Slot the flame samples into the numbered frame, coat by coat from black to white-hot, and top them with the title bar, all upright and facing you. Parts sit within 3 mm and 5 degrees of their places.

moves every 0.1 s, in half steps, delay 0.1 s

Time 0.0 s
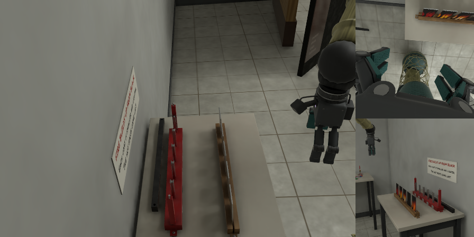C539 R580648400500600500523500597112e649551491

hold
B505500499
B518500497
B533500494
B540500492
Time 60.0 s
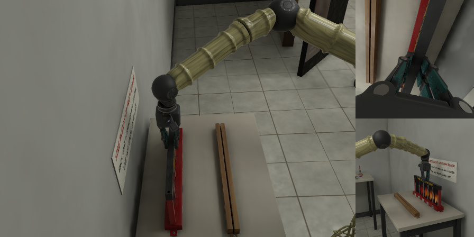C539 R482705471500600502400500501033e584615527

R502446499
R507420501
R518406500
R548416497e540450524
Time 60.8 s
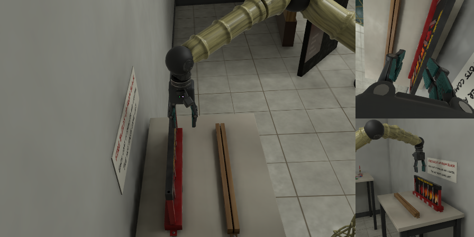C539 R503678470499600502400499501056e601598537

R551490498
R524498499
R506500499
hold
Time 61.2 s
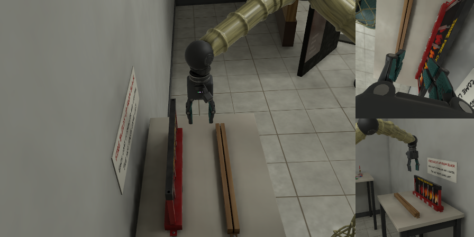C539 R510677470499600502400499501056e605595540

hold
hold
hold
hold
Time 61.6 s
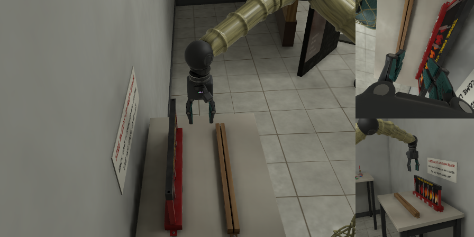C539 R510677470500600502400500501056e605595540

hold
hold
hold
hold
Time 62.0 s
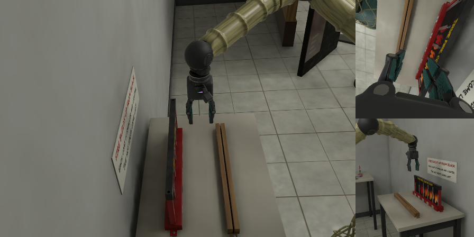C539 R510677470500600502400500501056e605595540

hold
hold
hold
hold
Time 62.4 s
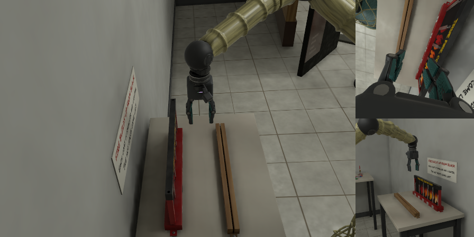C539 R510677470500600502400500501056e605595540

done
